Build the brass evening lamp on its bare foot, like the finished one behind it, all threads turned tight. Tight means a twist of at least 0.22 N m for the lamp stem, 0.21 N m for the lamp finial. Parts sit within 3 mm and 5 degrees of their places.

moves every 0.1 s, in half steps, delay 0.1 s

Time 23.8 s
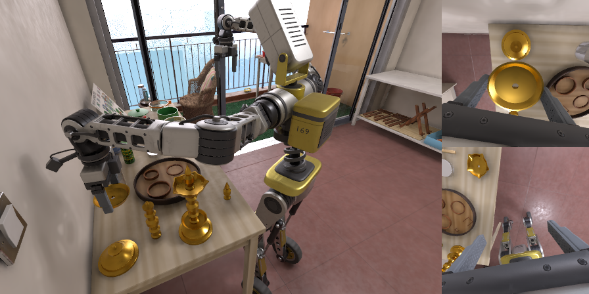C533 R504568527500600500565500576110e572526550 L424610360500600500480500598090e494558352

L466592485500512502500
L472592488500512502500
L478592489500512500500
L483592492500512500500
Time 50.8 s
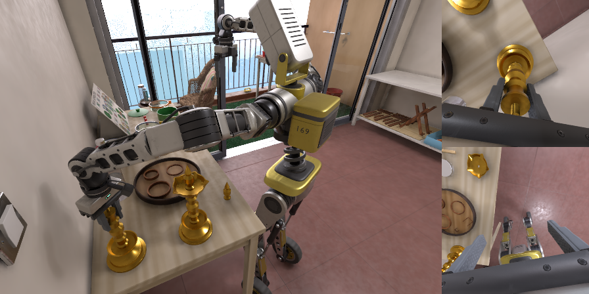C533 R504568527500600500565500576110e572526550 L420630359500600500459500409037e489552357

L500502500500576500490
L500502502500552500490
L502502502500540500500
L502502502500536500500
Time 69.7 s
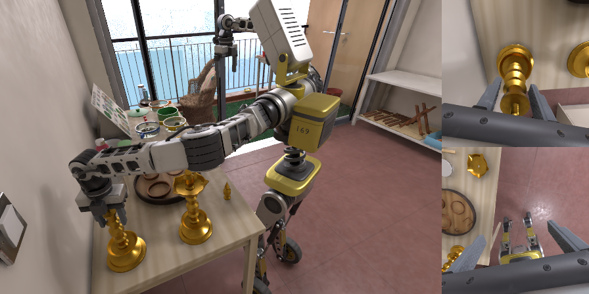C533 R504568527500600500565500576110e572526550 L420631359500600500595500531049e491561353

L500500500500398500500
L500500500500400500500
L500500500500400500500
L500500500500404500500
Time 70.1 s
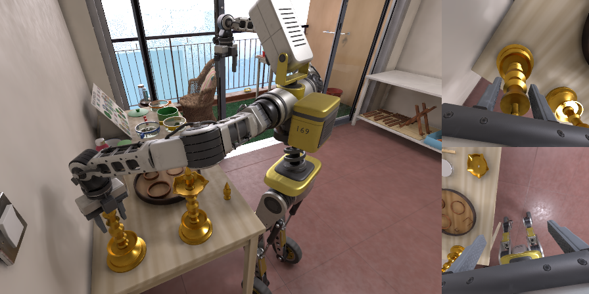C533 R504568527500600500565500576110e572526550 L420631359500600500557500582049e491560353

L500500500500414500500
L500500500500446500500
hold
hold
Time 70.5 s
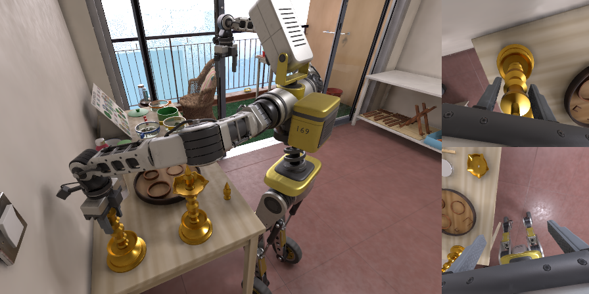C533 R504568527500600500565500576110e572526550 L420631359500600500500500600049e490558354

hold
L500500500500520500460
L500500500500540500460
L500500500500556500464
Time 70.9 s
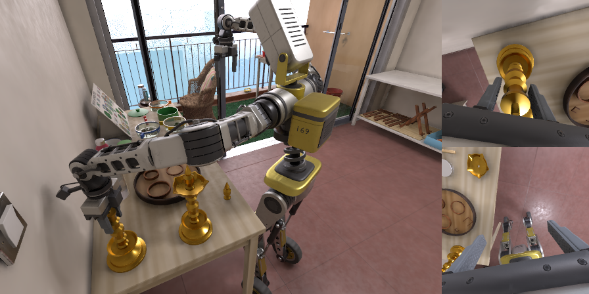C533 R504568527500600500565500576110e572526550 L420631359500600500505500600036e490558354

L500500500500566500500
L500500500500568500500
L500500500500562500500
L500502502500550500500
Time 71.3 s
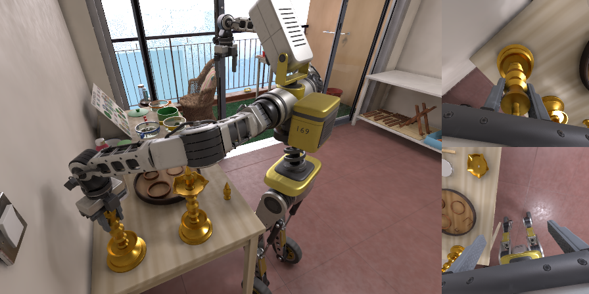C533 R504568527500600500565500576110e572526550 L420631359500600500549500587036e491559353

L500504502500538500500
L500504502500534500500
L500506502500534500500
L502506502500534500500
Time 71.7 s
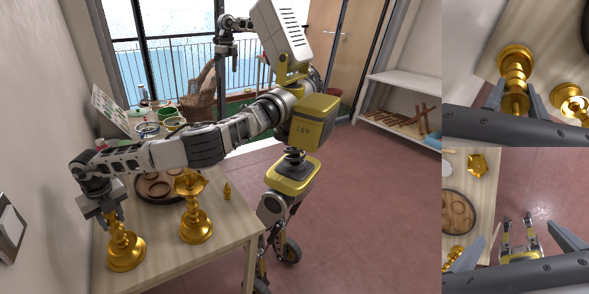C533 R504567527500600500565500576110e572526550 L420631359500600500573500568036e491560353

L502506502500532500500
L502506502500532500500
L502506502500534500500
L502506502500534500500
